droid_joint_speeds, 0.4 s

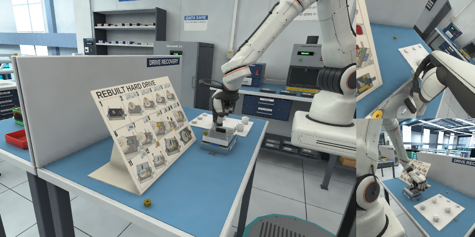R joints -40 21 121 -65 69 117, 487 178 56, 2 -2 -100, 45 -89 3, 1, tips 23 50 154, 26 82 156, 9 62 96, -14 57 86, -30 57 77. Torso joints 590. Base. Camera 218 1053 369, 45 -84 -31, -88 -48 4

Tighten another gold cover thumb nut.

[0.25, 0.52, -0.86, 0.58, 1.16, 0.43, 1.00, 0.000, 0.000, 0.000, 0.000, 0.000, 0.000, 0.000, 0.001, -0.010, -0.002, 0.001, -0.006, -0.001, 0.003, -0.007, 0.000, 0.000, 0.000, 0.000]
